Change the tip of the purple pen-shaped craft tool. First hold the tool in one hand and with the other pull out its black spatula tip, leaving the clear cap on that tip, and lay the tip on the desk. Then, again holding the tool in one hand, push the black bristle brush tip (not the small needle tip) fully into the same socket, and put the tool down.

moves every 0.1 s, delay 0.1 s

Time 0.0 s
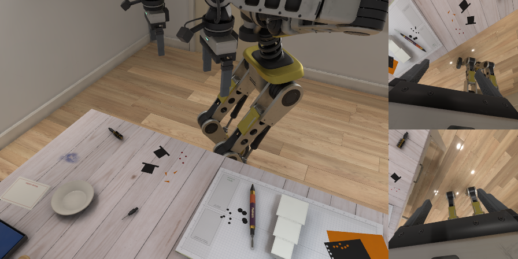C542 R471615481500600500469500595110e464569552 L515602404500600500469500595110e586555395

hold
Re502490501
Re506475502
Re510464502
Re513462501
Re516463498
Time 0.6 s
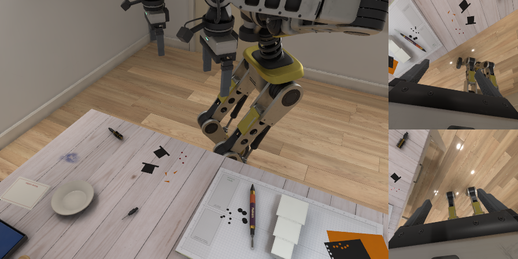C542 R471616481500600500469500595110e466560553 L515602404500600500469500595110e586555395

Re518465496
Re520467494
Re522469492
Re524471490
Re525474489
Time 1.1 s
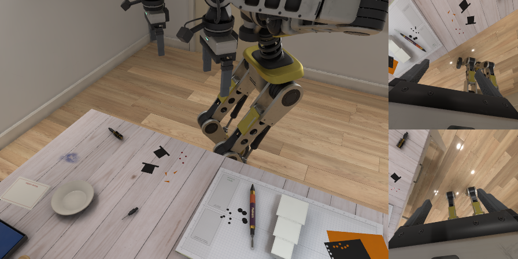C542 R471616481500600500469500595110e476542550 L515602404500600500469500595110e586555395

Re526476487
Re527479486
R500500499498501500460e523484490 L501502497500499500460
R500503497493503501460e508492504 L504508488500494500460
R501507495487505501460 L507515478500489500460
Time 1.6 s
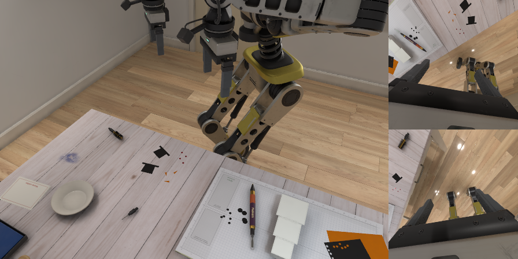C542 R471616480500600497470503596087e490530544 L516602403500600500468500595092e586556395

R502510492482507501469 L510521470500484500460
R502511490479508502500 L513524465500482500464e512533494
R502512489476509503500 L513526462500481500500e514512501
R501512489474510503500 L514528460499479500500e514494506
R501511490474510503500 L515526461499479500500
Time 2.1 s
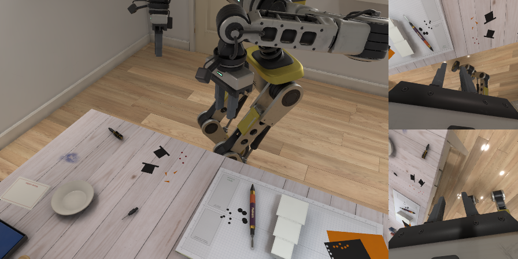C542 R472622476494592462483537592040e489528553 L521614386500600501441499580032e592568393

R502509490477508502500 L513523466499483500500
R503506491481506501500 L510519471500486499500
R502505492482506501500e501503489 L509518474500487499500
R501507491479508502500e485514494 L511522469500484500500
R500510490473510503500e468530496 L514528459499479500500
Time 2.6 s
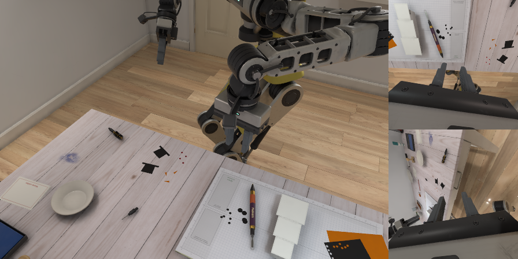C542 R473626471484571431494569572040e492526549 L528626369500600501419500559032e595566394

R499511490469512503500e456547496 L516532453499476500500
R500511491467513503500e448566499 L516534452499475500500
R501509492468512504500e450581504 L515536458500478500500
R501508493469512503500e459591510 L511540468500484500500
R500507495474510502500e473586514 L507539480499490500500
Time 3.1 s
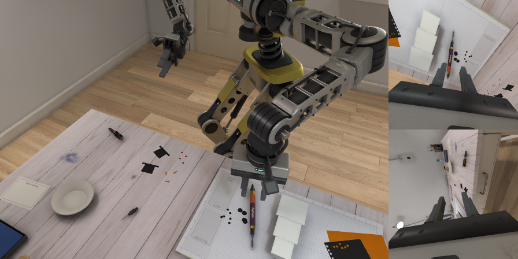C542 R473632467464524410501597526040e470554548 L536644346500600501402500521032e591574391

R500506497480508502500e486568511 L503531491
R500503499487505502500e495544506 L500519498
R501501499494502501500 L499509500
hold
R501500500
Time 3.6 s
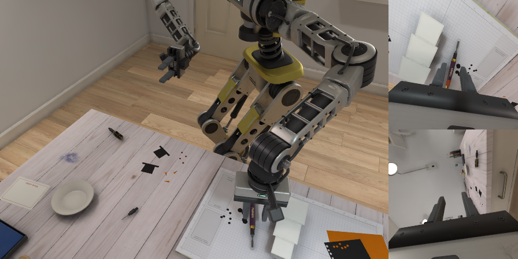C542 R473634466454500411500600500040e462584552 L537656342500600500401500516032e589582390

hold
L499502496
L498507489
L497513486
L497519486
L498520490500499500493
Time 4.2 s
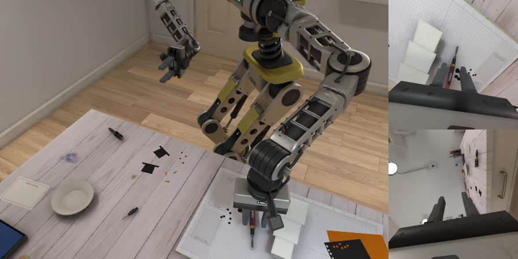C542 R474634466454500411500600500040e462584552 L537658339500600500401500516032e586589389

L499518495
L500512498
hold
hold
L500500501
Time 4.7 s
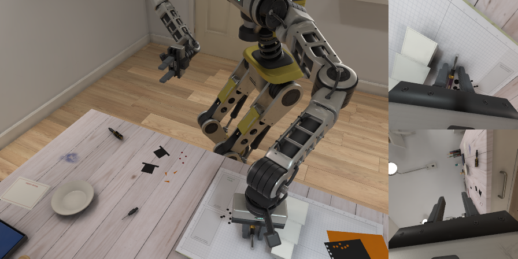C542 R474634466454500411500600500040e462584552 L536666336500600500401500515025e582596389

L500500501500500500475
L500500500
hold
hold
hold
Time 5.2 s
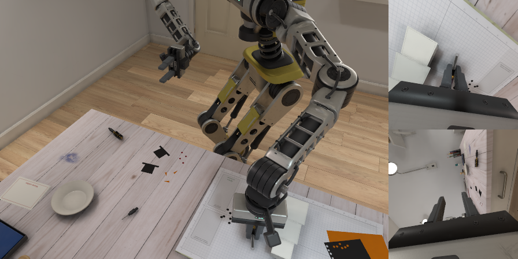C542 R474634466454500411500600500040e462584552 L536666336500600500401500515008e582596389

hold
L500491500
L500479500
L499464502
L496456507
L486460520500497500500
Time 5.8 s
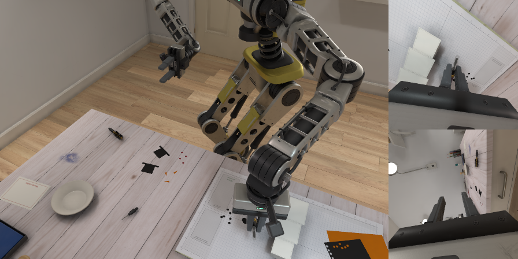C542 R474634466454500411500600500040e462584552 L536655336500600500401500515010e584592389

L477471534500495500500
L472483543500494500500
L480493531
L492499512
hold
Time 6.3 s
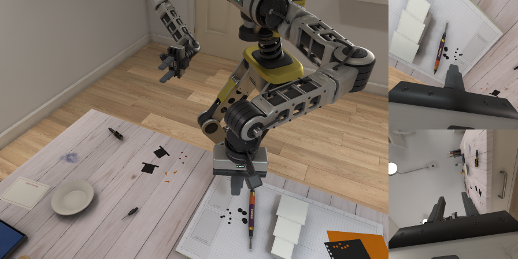C542 R474634466454500411500600500040e462584552 L525644352500600499400500508000e587584389

hold
L505500495500501500532
L512500489500503500500
L520502481500505500500
L524505476500506500500
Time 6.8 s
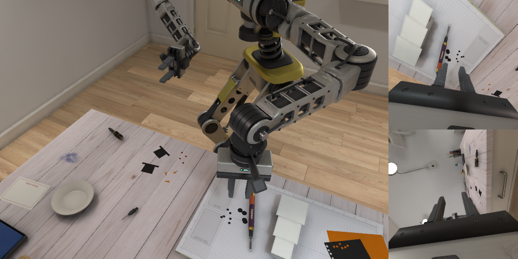C542 R474634466454500411500600500040e462584552 L529644349500600500401500511032e588583389

L520516480501505500500
L513525487500504500500
L506526494500502500500
L502519499
L500510501
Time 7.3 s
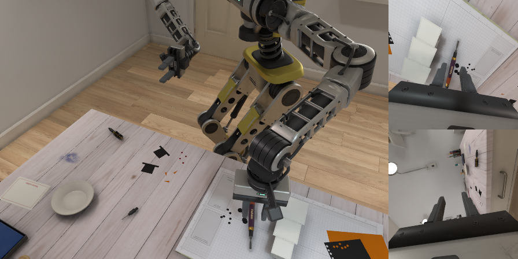C542 R474634466454500411500600500040e462584552 L536654341500600500402500518032e588583390

hold
hold
L498505492
L497510485
L497517485
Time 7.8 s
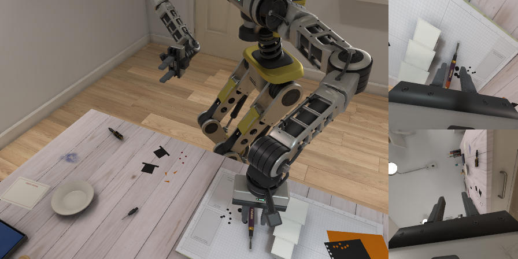C542 R474634466454500411500600500040e462584552 L536657339500600500402500518032e587586389

L497519487500500500493
L498519493
L499516497
L501509500
hold
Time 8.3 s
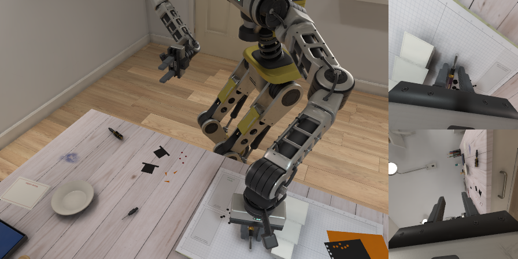C542 R474634466454500411500600500040e462584552 L535666335500600501402500518025e581597389

L500500500
L500500500500500500475
hold
hold
hold
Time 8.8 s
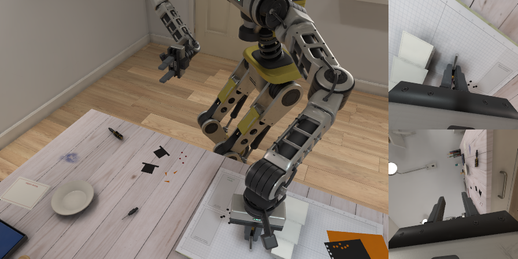C542 R474634466454500411500600500040e462584552 L535666335500600500402500518008e581597389

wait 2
L500490499
L500479500
L498465502
L495456507500499500500
L487460520500497500500
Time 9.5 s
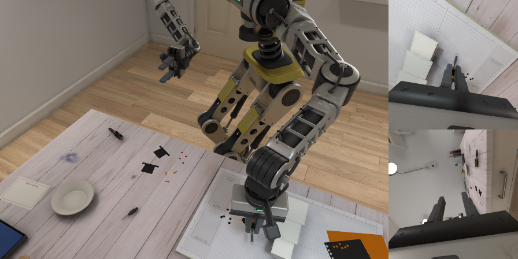C542 R474634466454500411500600500040e462584552 L535655336500600500402500518008e582594389

L478471535500495500500
L471483545500494500500
L469491548501493500500
L469495549501493500500
L468495549501493500500
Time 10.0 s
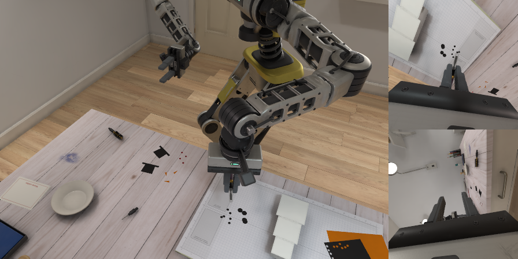C542 R474634466454500411500600500040e462584552 L521644356500600500400500507008e586587389

L468495549500493500500
L468495549500493501500
L468495549501493501500
L468495549501492500500
L468495549500492500500e464522504
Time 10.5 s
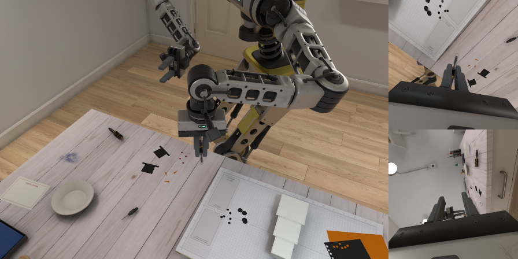C542 R474634466454500411500600500040e462584552 L504641382500600500400500495008e577598389

L468495549500493500500e462512504
L468495549501493500500e463501503
L468495549501493500500e462493503
L469494549500493500500e460492506
L469494549500493501500e460490508
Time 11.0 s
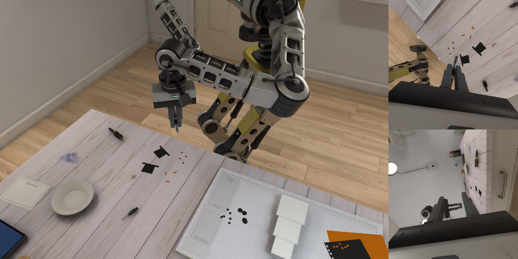C542 R474634466454500411500600500040e462584552 L487638408501600500402501481008e557602391

L469495547501493501500e459488511
L471495543501493500500e461488513
L477496536500495500500e467493514
L483497527500496501500e476497512
L491499514e488501507
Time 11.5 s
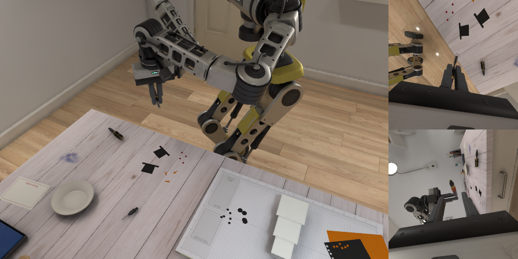C542 R474634466454500411500600500040e462584552 L473635430500600499404500471008e536597397

L497499505
hold
hold
hold
R496500493e500504501
R492499484e500509502
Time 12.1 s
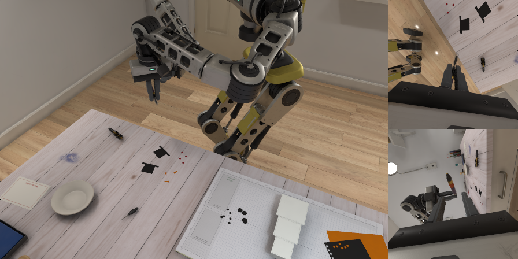C542 R474634466454500411500600500040e462584552 L471635433500600500405500469008e532597398

R487499475e501508496
R484499470
R485499470
R486498474
R489499479 L500500500
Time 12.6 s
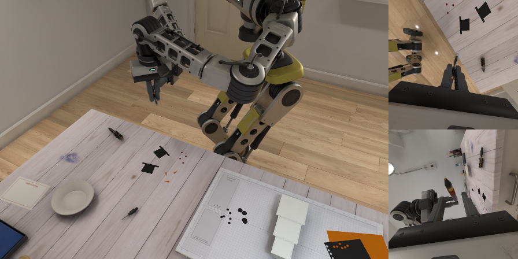C542 R467633453454500411500600500040e463587549 L471635433500600500405500469008e532598398

R492500484
R496500491
R499500497
hold
R500501501500500500460
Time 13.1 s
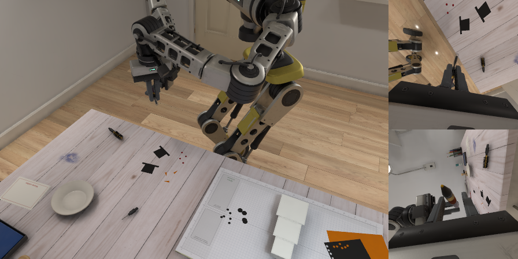C542 R463633446454500411500600500040e464587545 L471635433500600500405500469008e532598398

hold
hold
hold
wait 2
L501500496
L502500492
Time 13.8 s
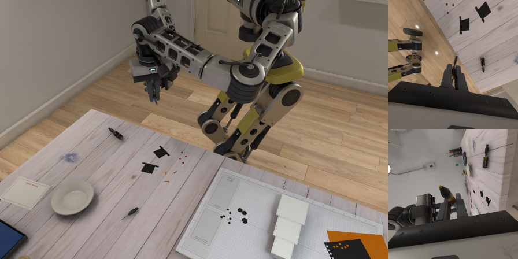C542 R463633446454500411500600500013e464587545 L471635433500600500405500469008e532598398

L503500488
R499500502500500500500 L504500486
L505500483
L506500480
L506500481
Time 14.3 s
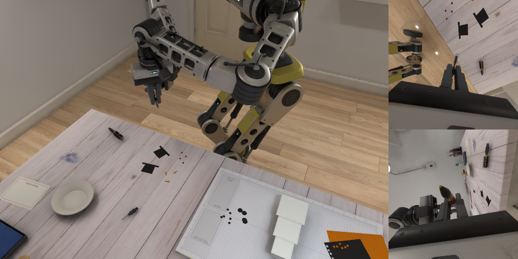C542 R463633445455500411500600500013e464587545 L473635428500600500405500470008e536598396

L505500485
L503500491
hold
hold
hold
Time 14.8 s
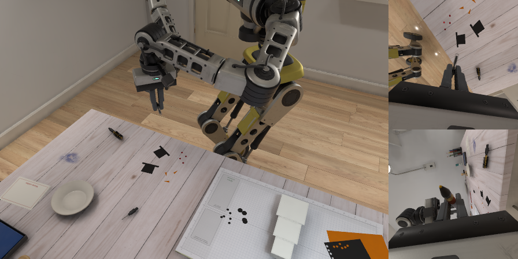C542 R463633446455500411500600500013e464587545 L475635421500600500405500469008e540597394

L494503494500497499500
L487507487500493499500
L478512478499488500500
L471516471499484500500e485499508
L466519467499481500500
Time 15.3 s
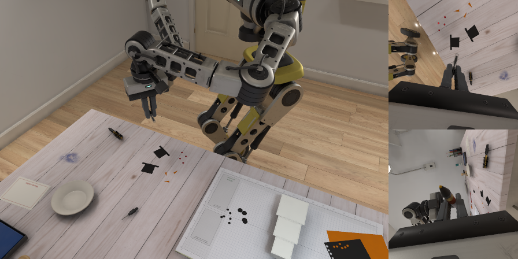C542 R463633446455500411500600500013e464587545 L468639414501600500410501457008e537598396

L464520465498480500500
L466523466498481500500
L469525469498483500500
L477529477498487500500
L486533486499492501500
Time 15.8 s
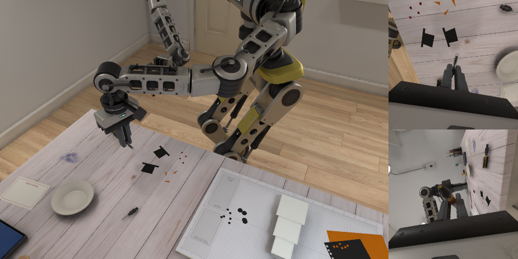C542 R463633446455500411500600500013e464587545 L451651397503600499429501430008e523598405

L494534493
L498532497
L499524500
L500515501500500500520
L500506501
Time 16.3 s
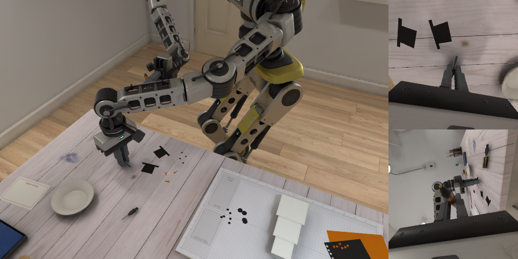C542 R463633446455500411500600500013e464587545 L449666394502600498432500427008e518604412

L500502500
hold
hold
hold
L500491500
L498481502500500500504
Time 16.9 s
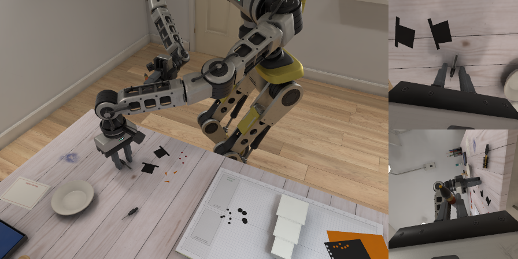C542 R463633446455500411500600500013e464587545 L449667395502600498432500427028e517604412

L492477515
L486480532499501501500
L481488545499501502500e489496510
L478494550500501502500e484496517
L477498552500501502500
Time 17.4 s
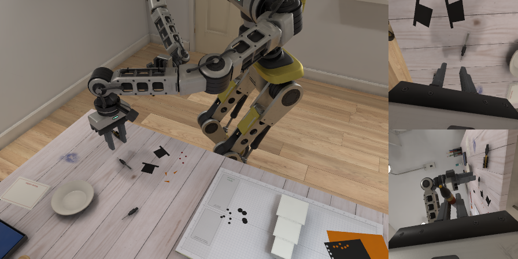C542 R463633446455500411500600500013e464587545 L442658409500600497431498427032e515601414

L479499548
L483499537500500502500
L488498525
L494499513
hold
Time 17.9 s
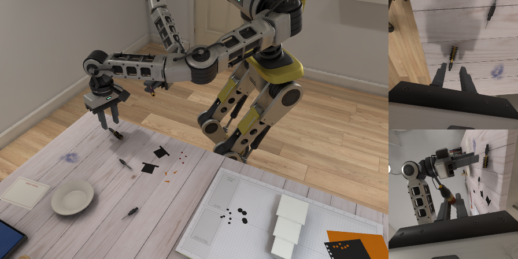C542 R463633446455500411500600500013e464587545 L433657429498600497431496428032e507601425

hold
hold
hold
L501507500500501500493
L501513501
L501517501
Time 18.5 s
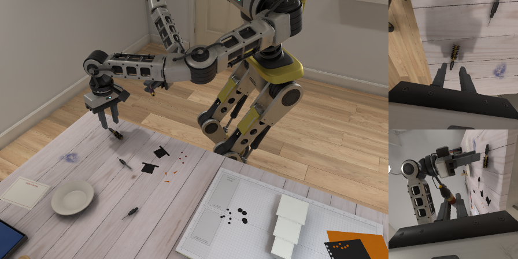C542 R463633446455500411500600500013e464587545 L433659429498600497430496428025e507601426

L501518501
L501517500
L500513500
L500507500
L500502500
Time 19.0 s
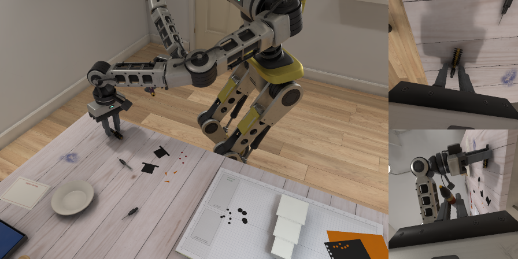C542 R463633446455500411500600500013e464587545 L434667429498600497430496428025e507605427

hold
L500500500500500500475
hold
hold
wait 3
L500490500
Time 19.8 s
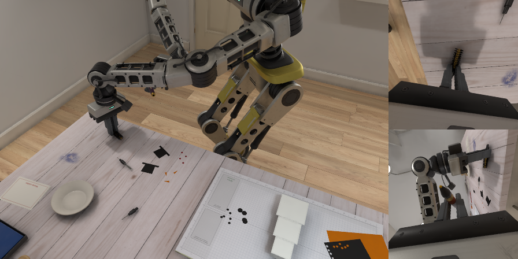C542 R463633446455500411500600500013e464587545 L434667429498600497430496428008e507605427

L501479500
L504465500501501500500
L511458499501503500500e508484478
L526459494501508499500
L542467491501514498500
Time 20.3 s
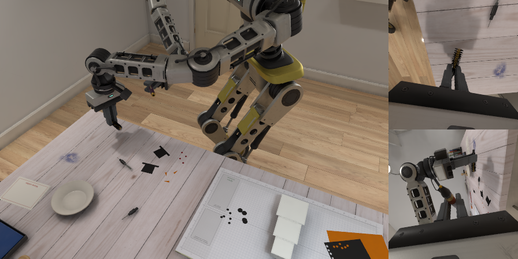C542 R463633446455500411500600500013e464587545 L435654429497600498429496430008e509601421

L551475488501517499500
L554480487501518498500
L555482487501518498500
L553483489501518498500e542494471
L542485497501515498500e531492480
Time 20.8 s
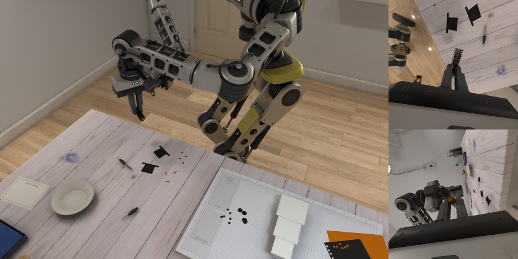C542 R463633446455500411500600500013e464587545 L461640424498600499412498453008e529599401

L527489507501511498500
L511495515501506499500
L500498516
L497500511
hold
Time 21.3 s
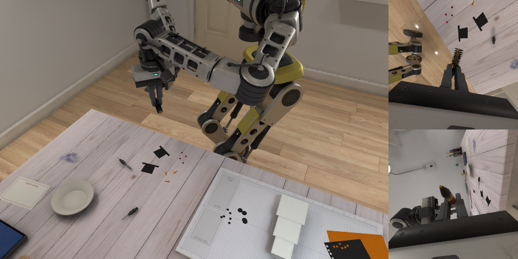C542 R463633446455500411500600500013e464587545 L473635427499600501405500469008e537597396

hold
hold
L499501503499500499500
L498501505498500499500
L498501506
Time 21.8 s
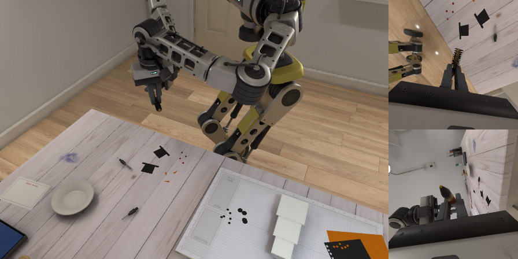C542 R463633446455500411500600500013e464587545 L473635429500600500405500468008e535598397

L499500504
L499499502
hold
L498500501
L498501500
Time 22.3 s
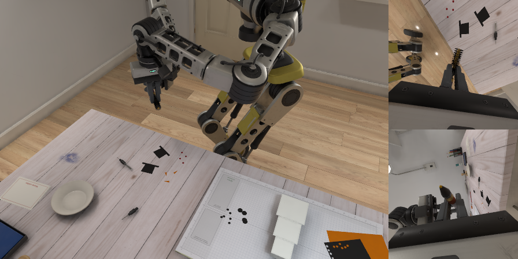C542 R463633446455500411500600500013e464587545 L472635430500600499405500468008e534598398

L499502501
L501502500
L502501501
L502499501
L500499503
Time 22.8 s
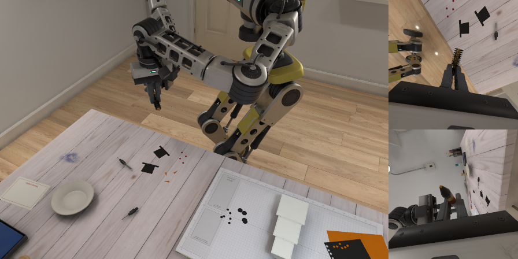C542 R464633446455500411500600500013e464587545 L472636430500600499405500468008e534598398

L498500504
L498500504
hold
hold
L498500506
L497500509
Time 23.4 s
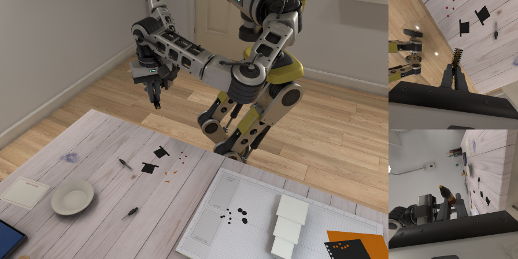C542 R463633446455500411500600500013e464587545 L472635431500600499405500468008e533598398

L497500511e494497503
L497500513e495495502
L496499514e494495503
L496499516e494495503
L496500517
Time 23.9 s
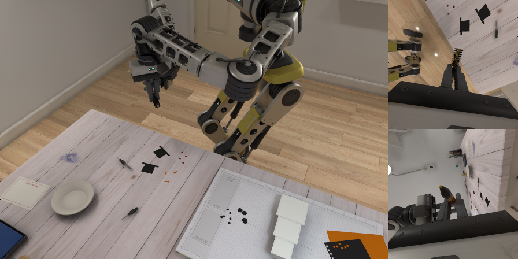C542 R463633448454500411500600500013e464587546 L471635433501600497406500467008e531596399

L496500517
L496499516
hold
hold
L499499509
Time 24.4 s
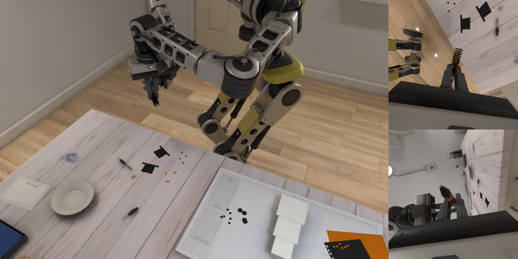C542 R462634449453500412500600500013e464587547 L470636435502600496406500467008e529595400

L500499504
L501499500
L502499497
L502500495
L503500493
